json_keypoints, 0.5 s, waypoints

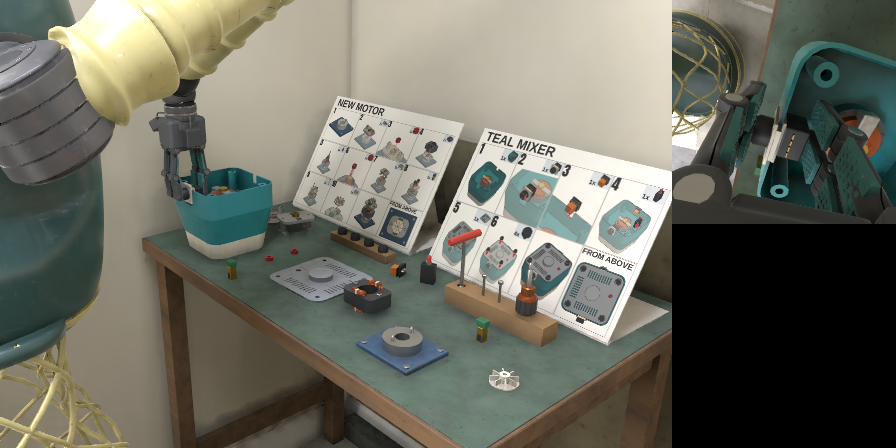R 479 243 948, 0 -1 -100, 100 0 0, 43. Camera -146 -1010 1383, 59 73 -35, 78 -63 0
{"arm": {"points": [478.6, 244.6, 1068.2, 447.1, 243.2, 948.2, 510.6, 243.5, 948.3]}}

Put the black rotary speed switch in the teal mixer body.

{"arm": {"points": [478.4, 243.2, 1056.3, 451.0, 243.0, 936.2, 506.2, 243.0, 936.3]}}
